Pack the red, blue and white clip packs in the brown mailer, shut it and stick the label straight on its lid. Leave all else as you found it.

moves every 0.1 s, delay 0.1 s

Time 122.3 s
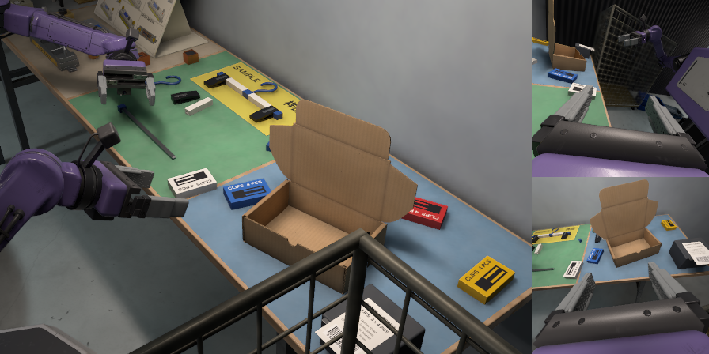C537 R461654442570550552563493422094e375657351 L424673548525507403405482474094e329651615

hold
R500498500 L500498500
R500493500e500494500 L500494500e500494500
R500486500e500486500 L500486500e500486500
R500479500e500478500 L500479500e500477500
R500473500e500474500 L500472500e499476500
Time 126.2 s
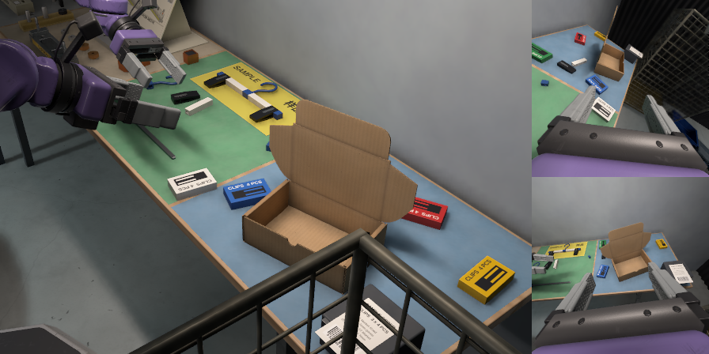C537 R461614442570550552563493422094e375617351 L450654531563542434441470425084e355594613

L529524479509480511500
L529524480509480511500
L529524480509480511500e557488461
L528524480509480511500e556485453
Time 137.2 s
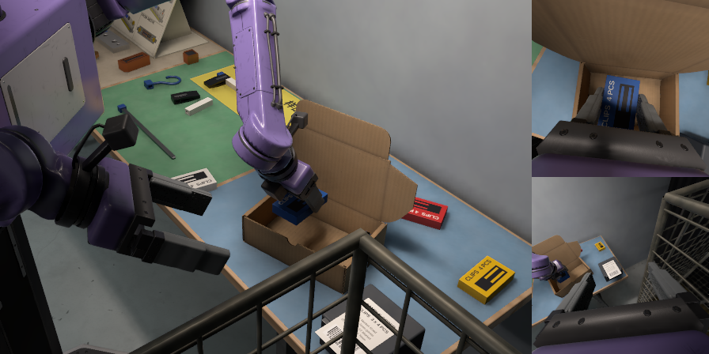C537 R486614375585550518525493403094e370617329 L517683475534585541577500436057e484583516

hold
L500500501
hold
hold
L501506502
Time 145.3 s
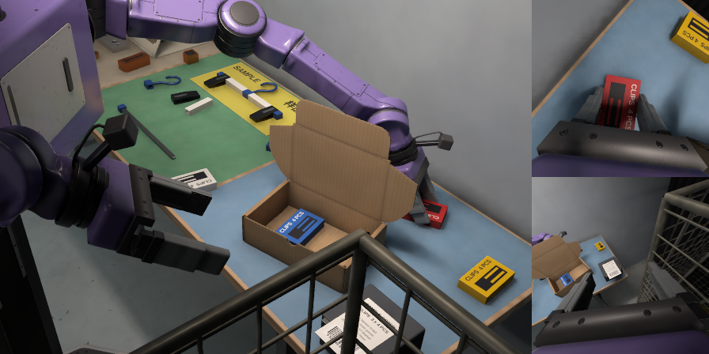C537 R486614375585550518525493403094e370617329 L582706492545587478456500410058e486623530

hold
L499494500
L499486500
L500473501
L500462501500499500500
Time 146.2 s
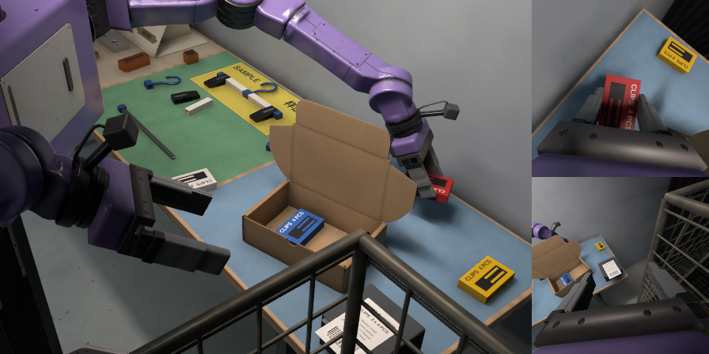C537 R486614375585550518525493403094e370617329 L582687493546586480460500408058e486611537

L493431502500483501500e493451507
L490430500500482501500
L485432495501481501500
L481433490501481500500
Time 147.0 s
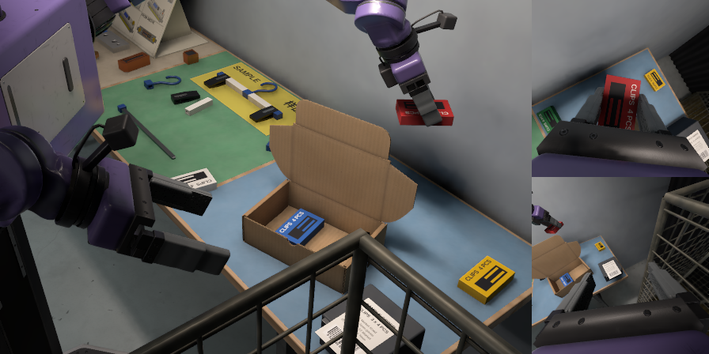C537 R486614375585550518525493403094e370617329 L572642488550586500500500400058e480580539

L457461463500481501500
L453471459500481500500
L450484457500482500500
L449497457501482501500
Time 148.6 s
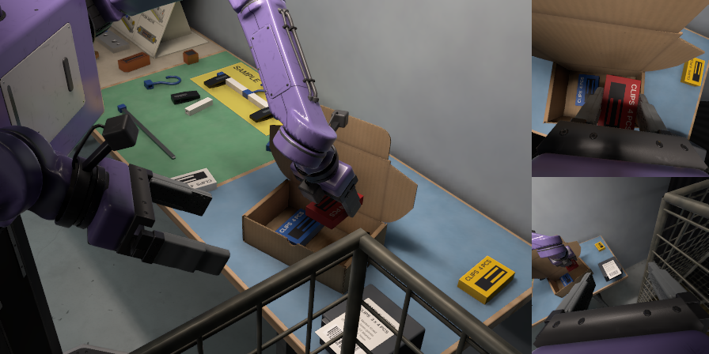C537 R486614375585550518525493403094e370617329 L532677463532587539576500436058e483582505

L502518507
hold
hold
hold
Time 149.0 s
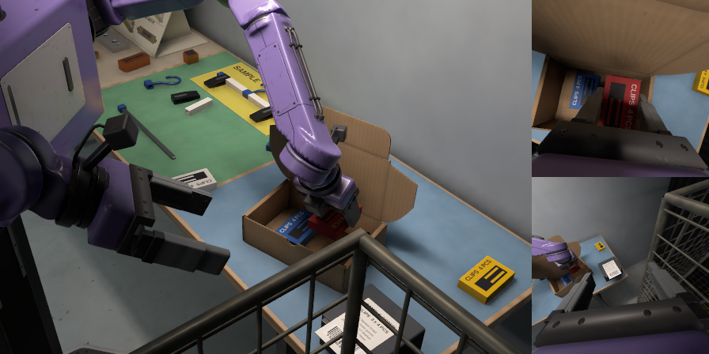C537 R486614375585550518525493403094e370617329 L533684465530587540580500440058e485588505

hold
L501507502
L502515504
L504526506
L505532507
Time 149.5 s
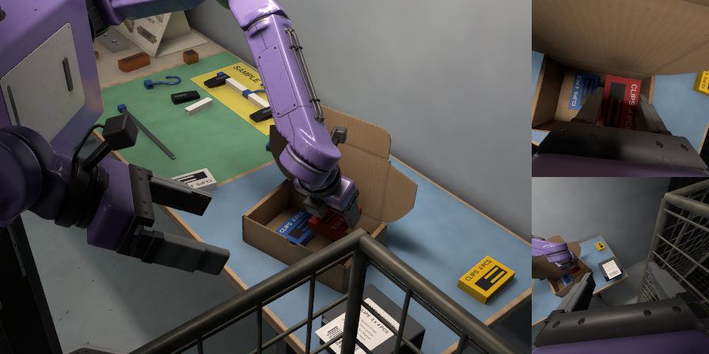C537 R486614375585550518525493403094e370617329 L533685466530587540580500440058e485589505

L504536506
L503535504
L501530501
L500524500
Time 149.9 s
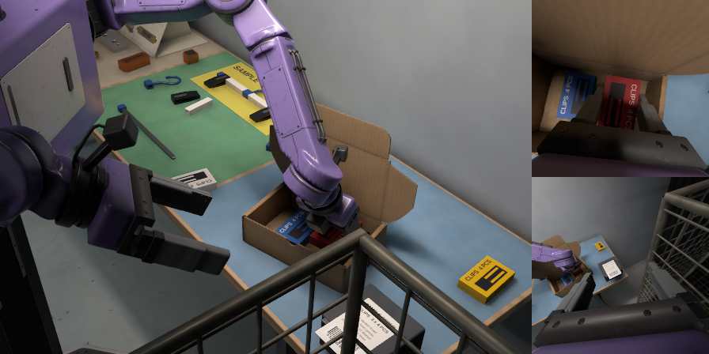C537 R486614375585550518525493403094e370617329 L534697468529587540580500440058e486597504

L499517499
L500511500
L500506500
L500502500500500500510
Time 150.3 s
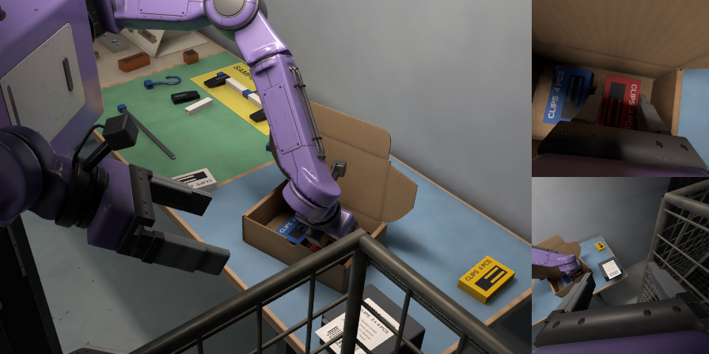C537 R486614375585550518525493403094e370617329 L534704468530587540580500440058e487603502

L500500500
hold
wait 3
L500496500
L500491500
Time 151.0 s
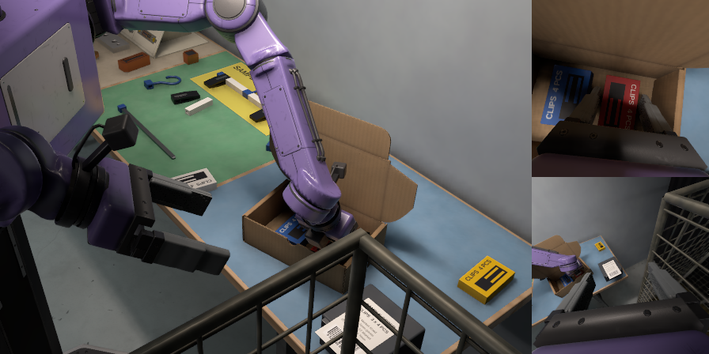C537 R486614375585550518525493403094e370617329 L535705468530587540580500440068e487603502

L499481499
L498471499
L497460497
L496453495e494465504
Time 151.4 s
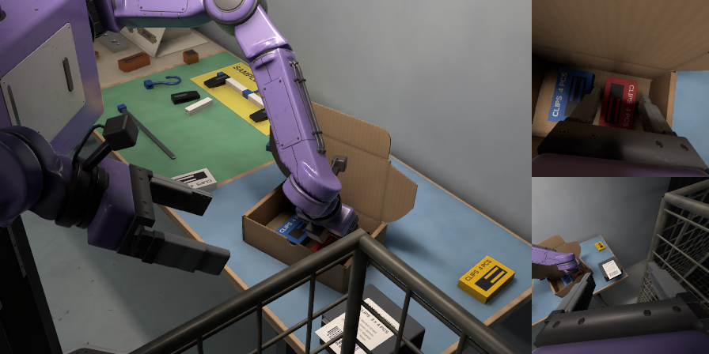C537 R486614375585550518525493403094e370617329 L534700468530587540580500440068e487599503

L495451495500503500500
L493452496501507500500
L492457498501513500500
L491462500501518500500
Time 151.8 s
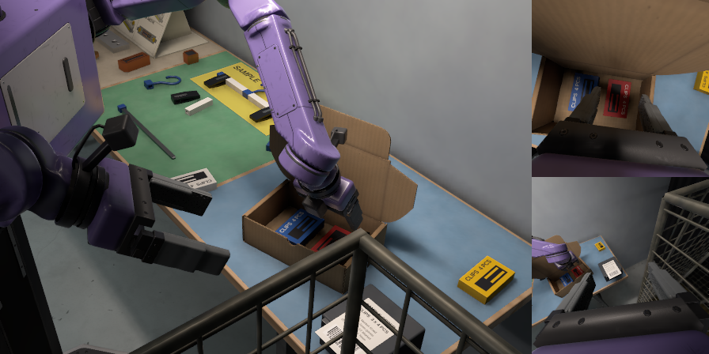C537 R486614375585550518525493403094e370617329 L533685466531587539579500439068e484587506

L490466502500521499500
L489467502500523499500
L489467503500523499500
L490467503500523500500
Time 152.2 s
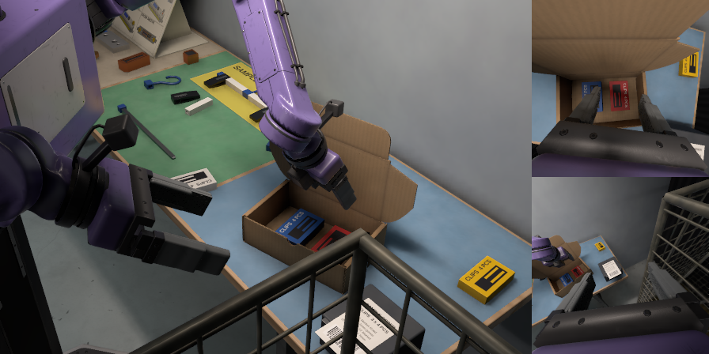C537 R486614375585550519525493403094e370617329 L529671466540586531562499421068e481576513

L490468503500523500500
L490468503500523500500
L490468503501524499500
L491467504501524499500
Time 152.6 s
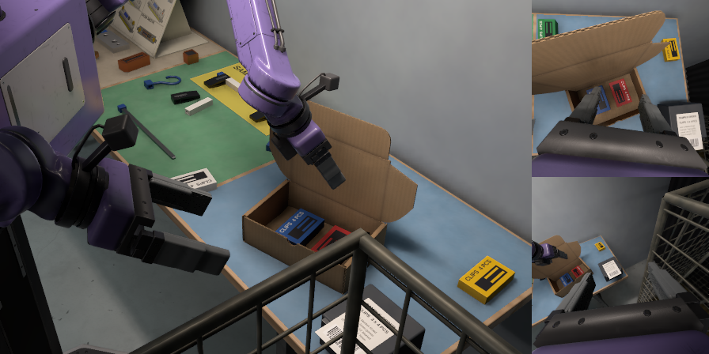C537 R486614375585550519525493403094e370617329 L526661467547586520541499409068e476567524

L491468505500524499500
L492468506500523500500
L492468507500523500500
L494468509500523500500
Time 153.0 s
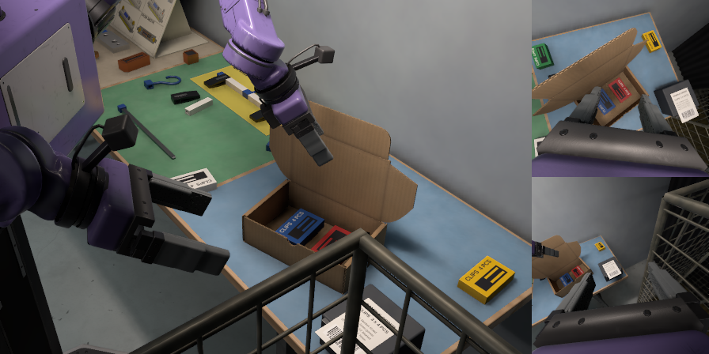C537 R486614375585550519525493403094e370617329 L523648468552585504510499400068e470562536

L495469511500523500500
L497470513500523499500
L499473515500523499500
L502476516500522499500
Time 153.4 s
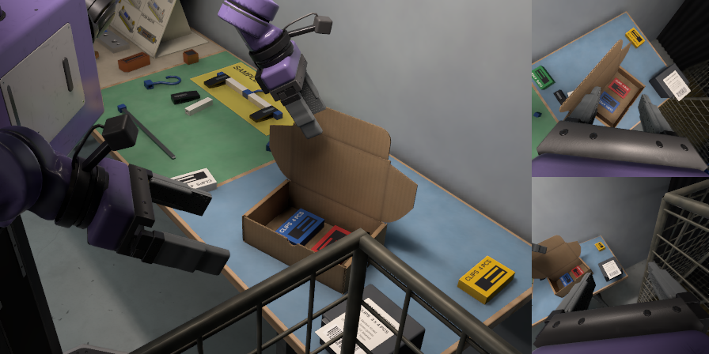C537 R486614375585550519525493403094e370617329 L521638472551585490482499402068e463562550

L503482514500518500500
L503487511501512500500
L502493506501507500500
hold
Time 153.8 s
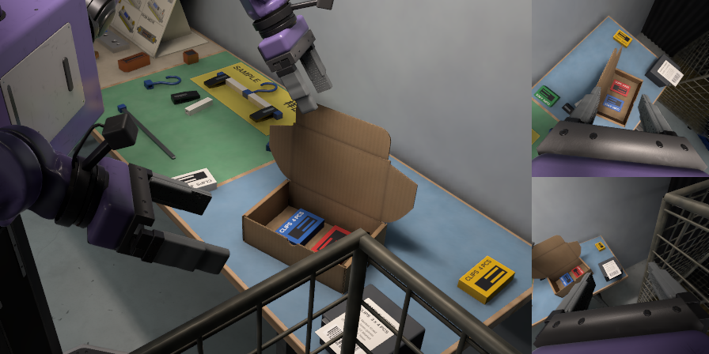C537 R486614375585550518525493403094e370617329 L521631477548585479461499408068e457566561

hold
hold
hold
hold
Le505509504
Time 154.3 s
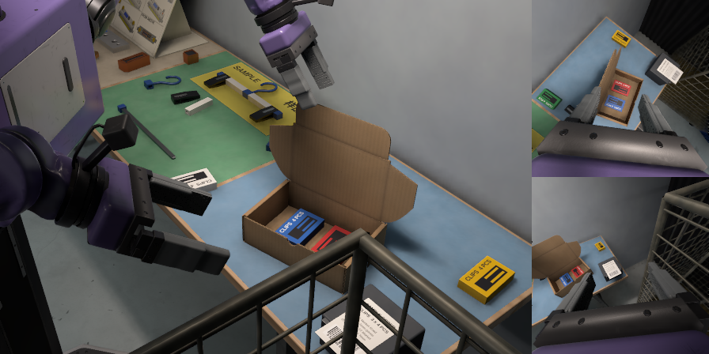C537 R486614375585550518525493403094e370617329 L522630477548585478458500409068e457567562

Le511522509
Le515533512
Le516537512
Le515537509
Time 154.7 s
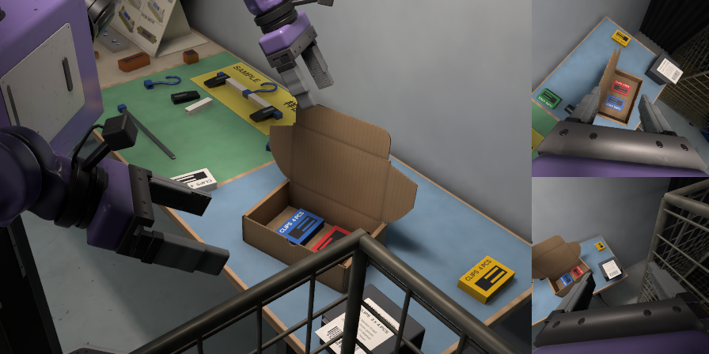C537 R486614375585550518525493403094e370617329 L521630477548585478458500409068e460572565

Le514535507
Le513534505
Le512533503
Le511532501
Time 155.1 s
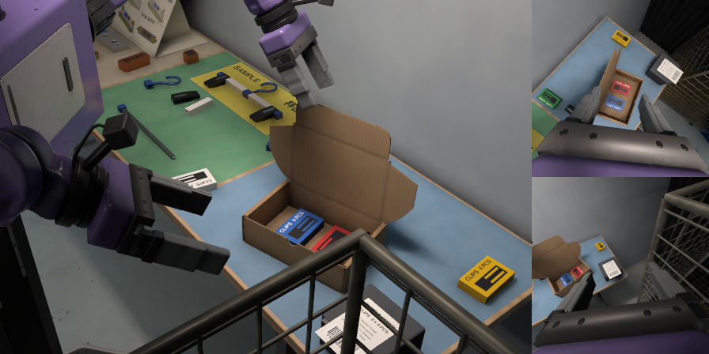C537 R486614375585550518525493403094e370617329 L522630477548585478458500409068e464584567

Le510532500
Le509530499
Le509531497
Le509531495
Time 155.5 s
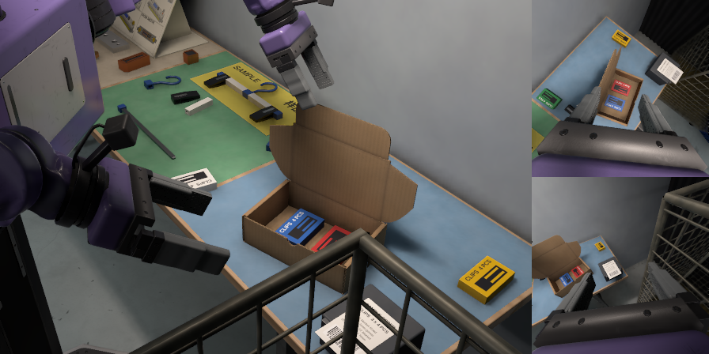C537 R486614375585550518525493403094e370617329 L522630477548585478458500409068e468595568

Le508533496
Le507527495
hold
hold
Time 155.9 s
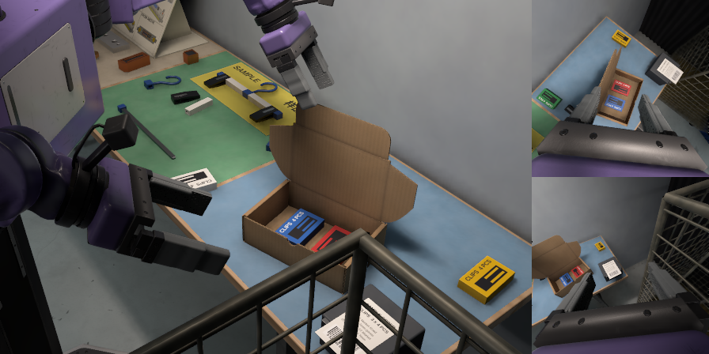C537 R486614375585550518525493403094e370617329 L522630477548585478458500409068e471606566

hold
hold
B500500501
B499500509
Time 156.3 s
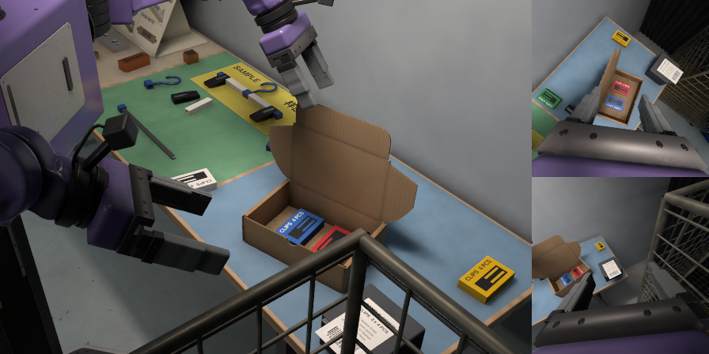C537 R486614375585550518525493403094e370617329 L522630477548585478458500409068e471607566

B497500522
L500500502500499500500 B495500538
R500499502 B494500551
R500499503 B493500562
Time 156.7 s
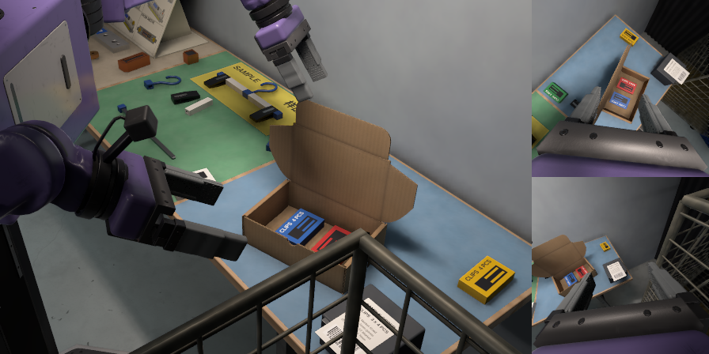C537 R491614382583550524532493405094e376617328 L519630487549585482465500406068e465607571

L500500502 B492499570
L500500501 B491499577
L499499501 B491499580
B490499580
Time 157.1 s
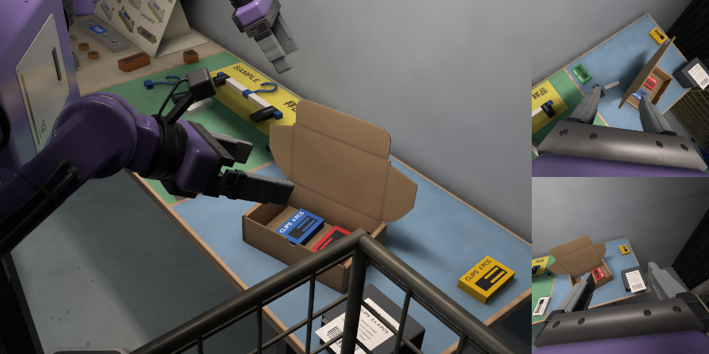C537 R501614406577550541550493414094e399617329 L508630514552585492485500401068e439607584

B491499577
R500500500 B491499572
L500500499 B493499565
B493500554
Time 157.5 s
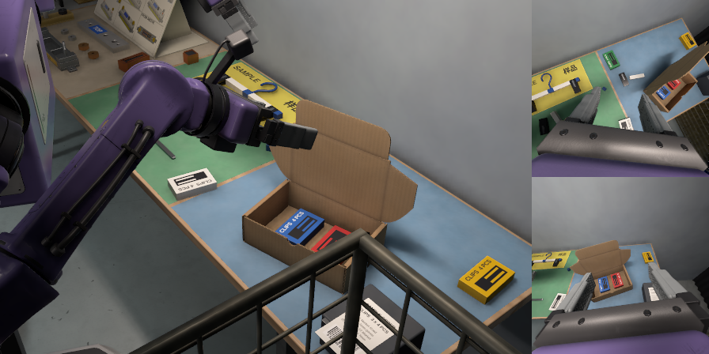C537 R507614432566550556567493426094e424617336 L490630539553585503506500400068e408607593

R500500499 B495500542
L501500499 B497500528
R500500498 L501500498 B499500515
R501500498 L502500498
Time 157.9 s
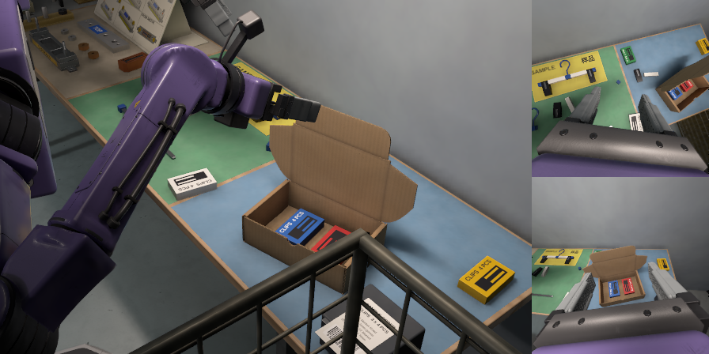C537 R507614446560550563575493434094e437617342 L479630550552585509517500401068e389607595

R501500498
hold
hold
hold
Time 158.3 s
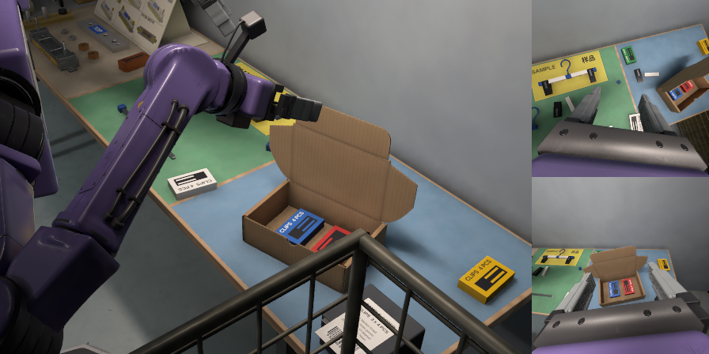C537 R508614446560550563575493434094e438617342 L480630550552585509517500401068e388607595

hold
hold
R502497506500501501490
R504493514499502502500
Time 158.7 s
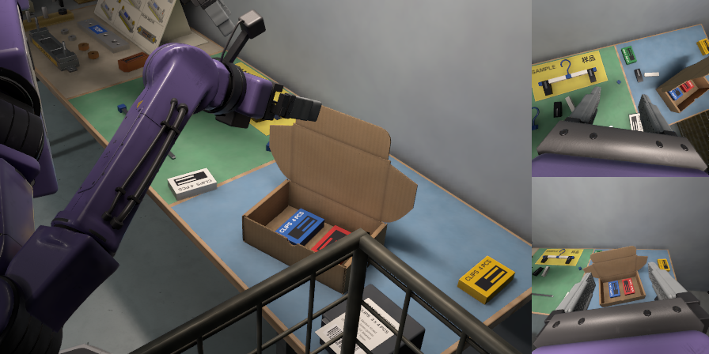C537 R508614446560550563575493434094e438617342 L480630550552585509517500401068e388607595

R508486529498503503500
R510483542497504505500
R507486553497505506500
R502493559496506506500
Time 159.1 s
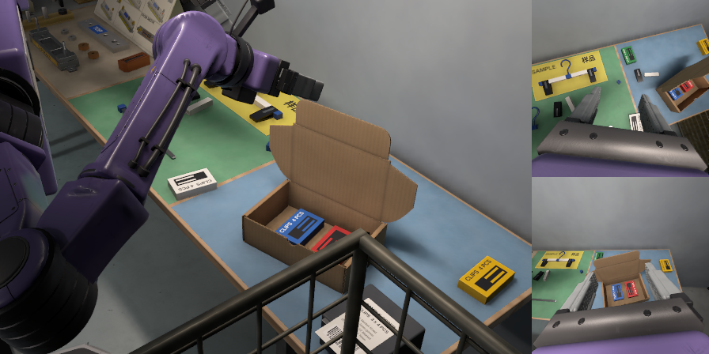C537 R510609456560554559573495432084e447605346 L480630550552585509517500401068e388607595

R493506560496506506500
R486517557496506506500
R478529552497506507500
R473537546497505507500
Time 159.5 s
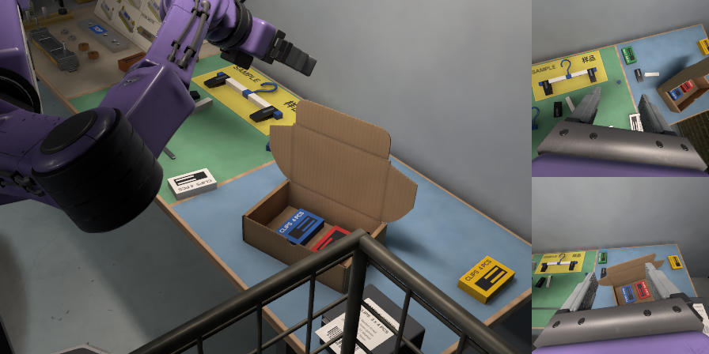C537 R509610473560560553568496427084e462583362 L480630550552585509517500401068e388607595

R470543540497505507500
R468547536496505507500
R466550531496506507500
R464551528496506507500
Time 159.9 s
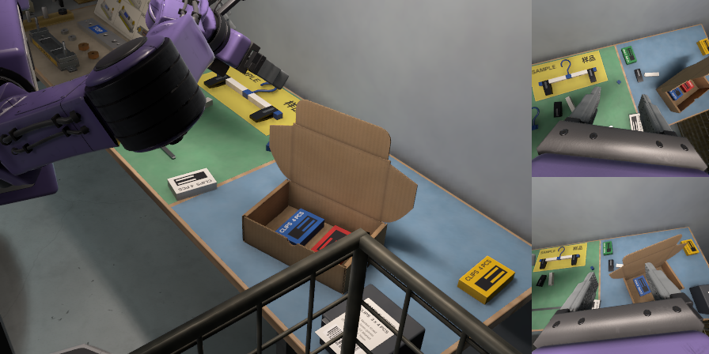C537 R499624488558567546564498423084e471574380 L480630550552585509517500401068e388607595

R464552525497506507500
R464553523497506507500
R464554521496506507500
R463554519496505507500
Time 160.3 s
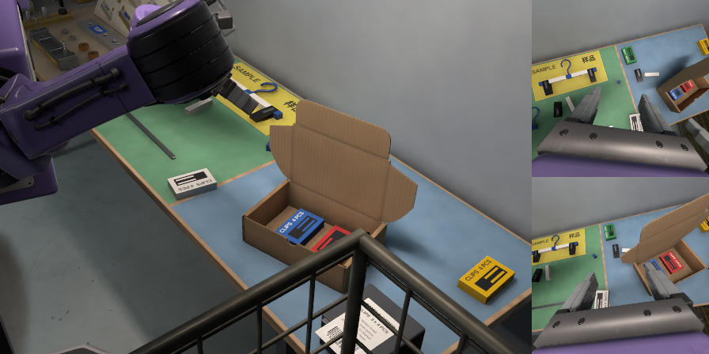C537 R487642497555574539558500418084e477572400 L480630550552585509517500401068e388607595

R463554519496505507500
R463554518497505507500
R463554518496506507500
R463554517496506507500
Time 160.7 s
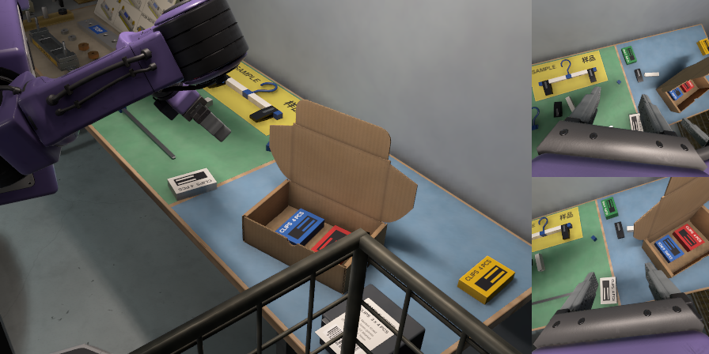C537 R474661504551580532552500415084e480578420 L480630550552585509517500401068e388607595

R463552517496505506500
R465549516497505506500
R472539512498504505500
R480528508499503504500
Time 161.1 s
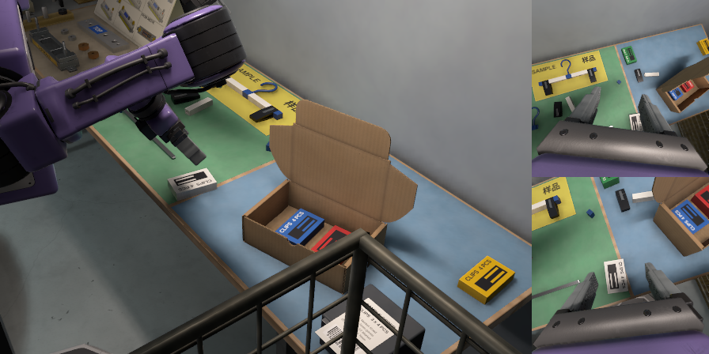C537 R461681510547585523545500411084e479589439 L480630550552585509517500401068e388607595

R490514504
R495506502
hold
R500500500
